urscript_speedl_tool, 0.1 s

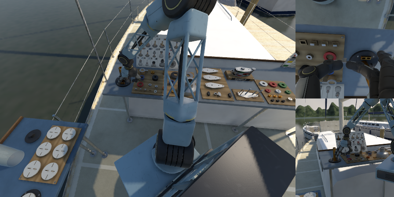R -132 690 710, -1 97 22, -100 -3 9, 7, tips 0 -17 158, 30 101 174, 0 13 160, -30 99 175. Base. Camera 771, 0 79 61, 100 0 0

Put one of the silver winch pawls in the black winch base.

speedl(in_tool([-0.062, 0.222, 0.022, 0.00, 0.00, 0.00]), a=5)
rq_move(254)
set_thumb([0.000, 0.000, 0.000])
set_index([0.000, 0.000, 0.000])
set_middle([0.000, 0.000, 0.000])
set_ring([0.000, 0.000, 0.000])
set_base([0.000, 0.000, 0.00])
